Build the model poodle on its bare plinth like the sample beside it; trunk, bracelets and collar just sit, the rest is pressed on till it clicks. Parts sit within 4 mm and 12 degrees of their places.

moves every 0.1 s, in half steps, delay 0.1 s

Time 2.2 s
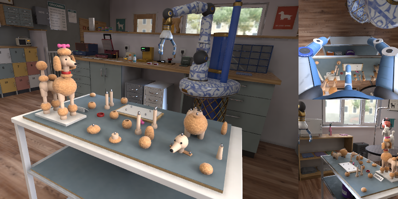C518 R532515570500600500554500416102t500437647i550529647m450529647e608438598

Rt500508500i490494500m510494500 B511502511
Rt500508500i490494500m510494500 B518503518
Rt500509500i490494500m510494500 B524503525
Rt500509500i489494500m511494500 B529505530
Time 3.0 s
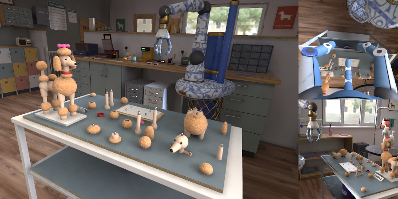C518 R522515544500600500565500424052t500459647i526515647m474515647e591438580

Rt500512500i496497500m504497500 B548509550
Rt500510500i498499499m502499499 B549509550
Rt500514495i480488490m520488490 B549509550
Rt500502500i499500500m501500500 B547509549
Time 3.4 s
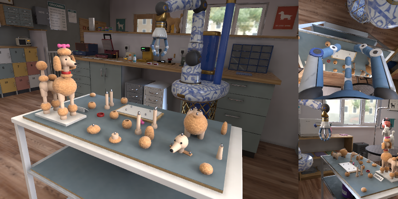C518 R516515516500600500576500435034t500473647i521512646m479512646e579438562

Rt500506498i494497498m506497498 B546509548
Rt500498502i509505504m491505504 B543508545
B540507541
B535506536
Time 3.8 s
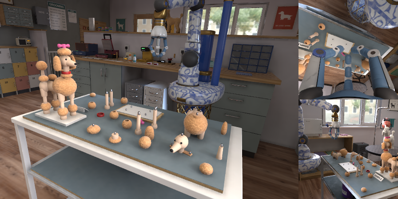C518 R515515489500600501584500446024t500478645i516509645m484509645e571438545

Rt500499501 B531505531
B525504526
B518503519
B511502512
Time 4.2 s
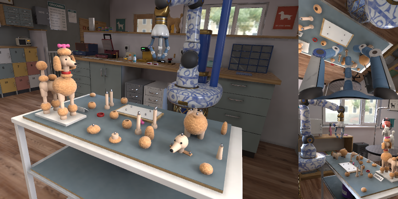C518 R516515473500600501588500453030t500476647i520511646m480511646e567438534

B505501505
hold
hold
hold
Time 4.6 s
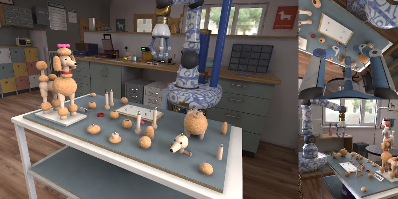C518 R516515470500600500589500455031t500476647i520511646m480511646e567438532

hold
R499500484
R498502465
R495522437
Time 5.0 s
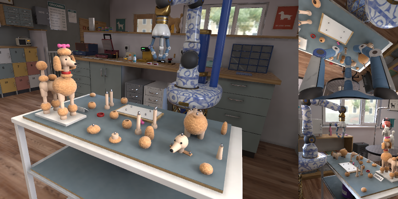C518 R516515468500600500589500455031t500476647i520511646m480511646e566437530

R494544421
R492560415
R493566417
R493572420
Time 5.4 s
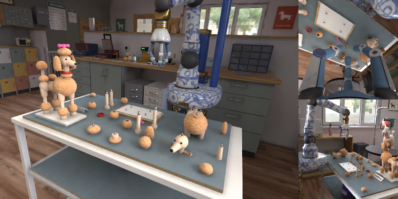C518 R515525452500600501589500455031t500476647i520511646m480511646e560439513

R492576422
R494580429
R496582435
R498586441
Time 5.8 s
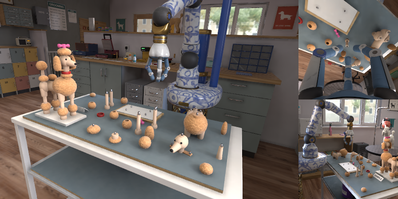C518 R514541437500600501589500455031t500476647i520511646m480511646e554444495

R496588449
R498578465
R497562482
R498534494
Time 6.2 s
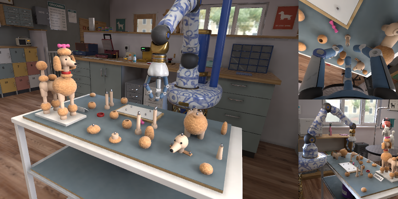C518 R513559427500600501589500455031t500476647i520511646m480511646e550450483

R500512500
hold
hold
hold
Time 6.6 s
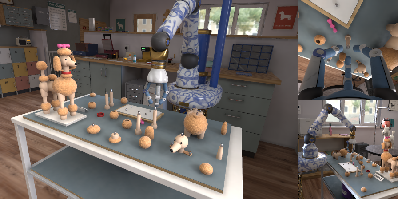C518 R513561427500600500589500455031t500476647i520511646m480511646e550451482

R498514501
R500534503
R500556503
R501572502
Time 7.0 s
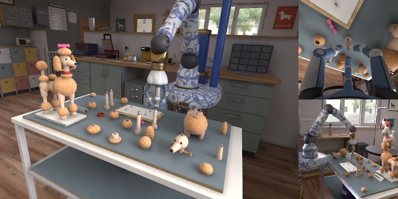C518 R513566428500600500589500454031t500476647i520511646m480511646e548453479

R500580500
R499576498t500503500i498499500m502499500
R500554500t500505500i496498500m504498500e491524472
R500528500t500505500e499514484
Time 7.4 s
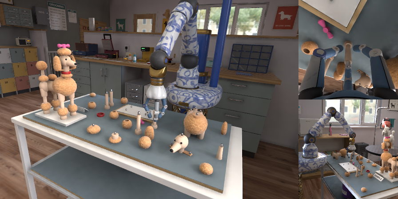C518 R513582428500600501589500455029t500478647i519511646m481511646e545460472

Rt500505500i496498500m504498500
R498502501t500505500i496498500m504498500
Rt500505500i496498500m504498500
R501500502t500505500i496498500m504498500
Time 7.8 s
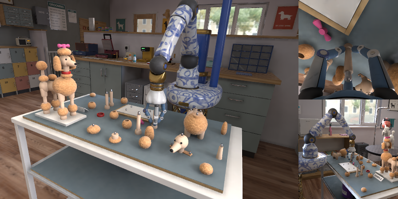C518 R513584428500600500589500455018t500484647i515509646m485509646e545460471

Rt500505500i496498500m504498500
Rt500501500i500499500m502499500
R500496500t500506497i492495496m508495496
R500482500t500512493i484490490m516490490
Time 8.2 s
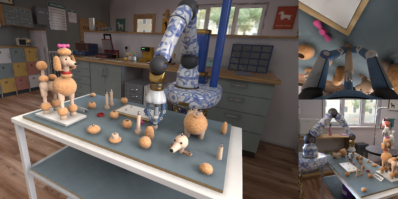C518 R513584428500600500589500454013t500487647i513508647m487508647e545460472

R498464504t500518489i478487485m521487485
R492446520t500517490i479488486m520488486
R484436540t500516491
R475444562
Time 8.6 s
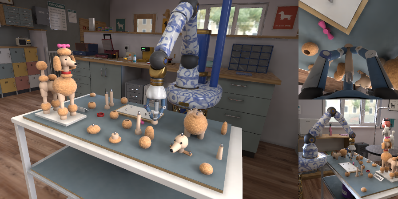C518 R512576430500600500589500455010t500489646i512507646m489507646e547454479

R471460577500500500500
R468478583
R470492582
R476508568
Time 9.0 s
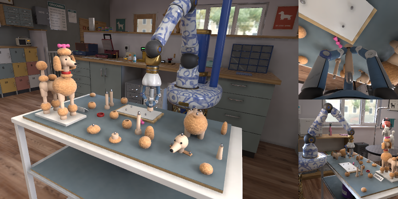C518 R506568446500600499589500454010t500489646i512507646m489507646e546448490

R483518546
R492514523
hold
R498500501
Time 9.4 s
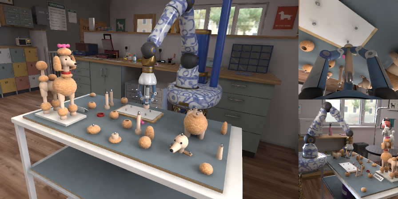C518 R503571455500600500589500455010t500489646i512507646m489507646e544448492

hold
hold
hold
R498514501
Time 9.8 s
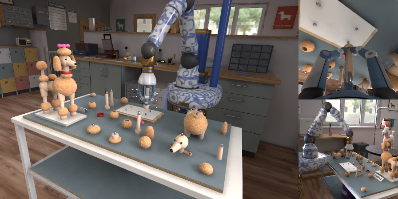C518 R502571455500600500589500455010t500489646i512507646m489507646e544448491

R496530501500500497500
R496534501
R497532500
R500528500
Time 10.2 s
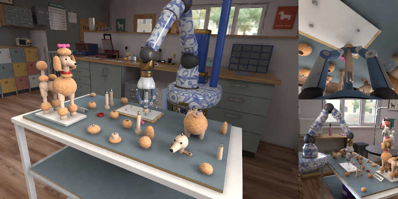C518 R502577455501600500589499455010t500489646i512507646m489507646e540451488

R500526500
R500516500
hold
hold
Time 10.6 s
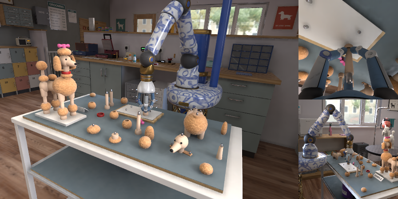C518 R502581455501600500589499455010t500489646i512507646m489507646e538452486

R500510500
R500516500
R500522500
R499528498
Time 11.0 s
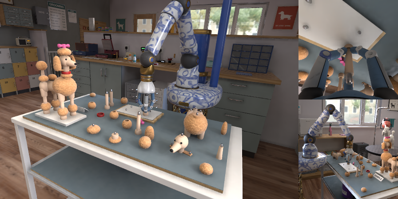C518 R502581455501600500589499455009t500489645i512507645m489507645e538452486

R499526498
R499526498
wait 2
R499512498t500508496i489494495m510494495e502506489
R500502500t500500501i499500500m501500500
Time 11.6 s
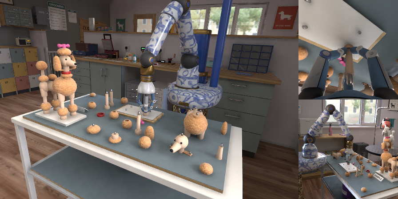C518 R502582455501600500589499454009t500489645i512507645m489507645e538453485

R500500500t500499500i501500500m499500500
Rt500498500i501500500m499500500
Rt500498499i501500499m499500499
Rt500497499i502501499m498501499
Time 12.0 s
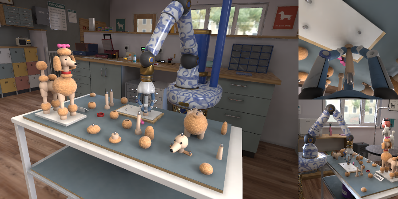C518 R502582455501600500589499454014t500487646i514508646m487508645e539453485

Rt500493500i505503500m494503500
Rt500493501i506504501m494503501
R500496500t500494501i504502501
R500480500t500497501i501500501m498501501
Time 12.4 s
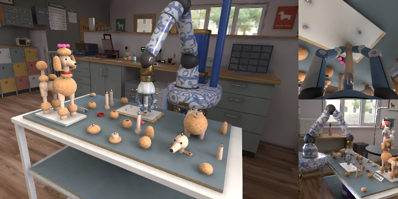C518 R502582455501600500589499455026t500480646i519511645m482511645e539452485

R500456500
R500428500m500500501
R498408497t500496500i503502500m497501500
R486408480t500490500i508505500m492504500
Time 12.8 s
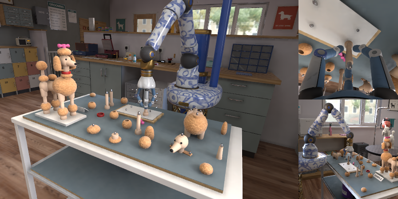C518 R502570455501600500589499455028t500478647i519511646m481511646e545447493

R474426459t500485500i513507500m488507500
R459460434
R447490417500500500500i507504500m493504500
R443518411t500498500
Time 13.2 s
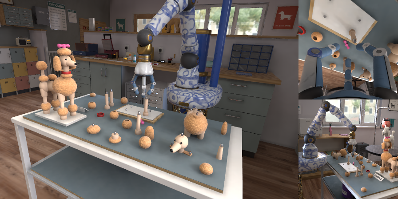C518 R495557445501600500589499455055t500464647i531517646m470517646e543449489

R443536415
R450558425
R459572438498500504500e464566438
R475572461e477552453
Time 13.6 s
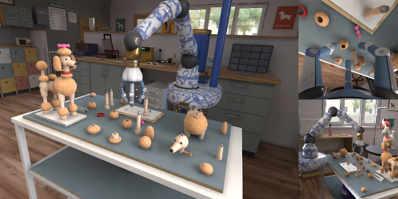C518 R484566428501600501589499455058t500463647i532518646m468518646e533463475

R489562481
R494536495
R497514500
hold
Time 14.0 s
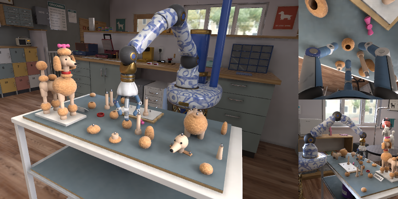C518 R482577424500600500589500455058t500463647i532518646m468518646e531468471

hold
hold
R500516500
R500530503
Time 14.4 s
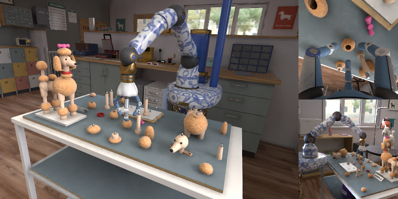C518 R482577424500600500589500455058t500463647i532518646m468518646e531468471

R500540503
R500538500t500503500i498499500m502499500
R500532500t500505500i496498500m504498500
R500520500t500505500
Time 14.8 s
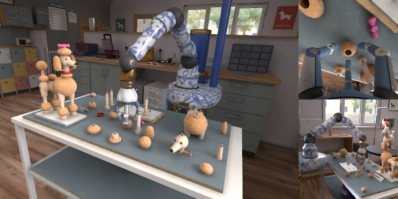C518 R482585425500600500589500455056t500464647i532518646m469518646e528472469

R500510500t500505500i496498500m504498500
Rt500505500i496498500m504498500
Rt500505500i496498500m503498500
Rt500505500i496498500m503498500
